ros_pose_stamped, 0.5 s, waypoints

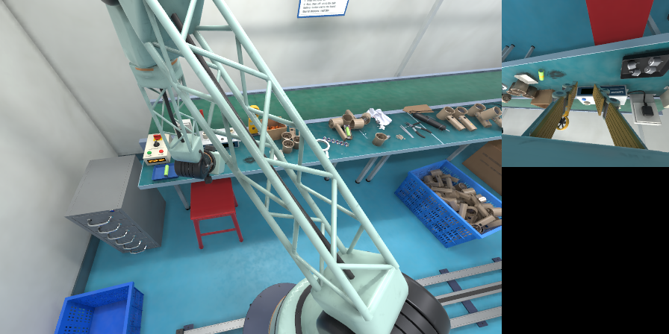R 722 218 102, 68 -26 -68, 36 93 0, 43. Camera 56 196 815, 63 -11 -77, -17 -98 0
pose: {position: {x: 0.7218, y: 0.2181, z: 0.1024}, orientation: {x: 0.170, y: 0.902, z: -0.073, w: 0.390}}
gripper: {position: 0.0432}

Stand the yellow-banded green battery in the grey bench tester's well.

pose: {position: {x: 0.7235, y: 0.0466, z: 0.0840}, orientation: {x: 0.297, y: 0.865, z: -0.129, w: 0.382}}
